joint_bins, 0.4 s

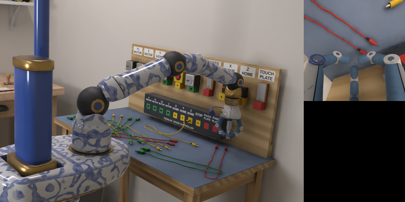R joints 16 60 5 50 -5 71 -46, 668 -147 69, 0 0 -100, 82 57 -1, 17, tips 0 -17 133, 14 8 133, -14 8 132. Torso joints 577. Base. Camera -678 -1105 582, 66 72 -23, 75 -66 7

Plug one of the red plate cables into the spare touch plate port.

129 134 128 136 128 113 128 31 128 128 128 128 128 128 128 128 128 128 128 128 128
